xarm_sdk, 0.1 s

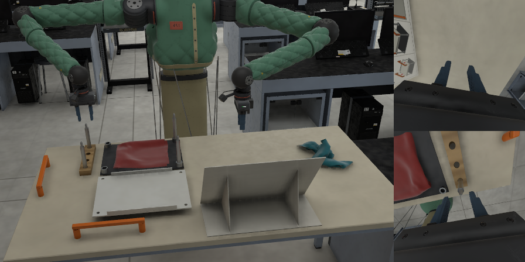R 465 -505 183, 0 0 -100, 0 -100 0, 44. L 733 173 228, 0 0 -100, -100 5 0, 38. Base. Camera 2310 -171 1029, -88 9 -46, 11 99 -2
right.set_servo_cartesian([465.0, -504.7, 183.3, -179.7, -0.1, 0.2])
right.set_gripper_position(343)
left.set_servo_cartesian([733.2, 172.9, 227.7, -179.8, 0.1, -92.8])
left.set_gripper_position(291)
base.move(0.0, 0.0, 0.0)

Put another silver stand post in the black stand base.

right.set_servo_cartesian([463.9, -507.5, 181.8, -179.9, 0.0, 0.1])
left.set_servo_cartesian([733.9, 173.0, 227.2, -179.8, 0.1, -92.8])
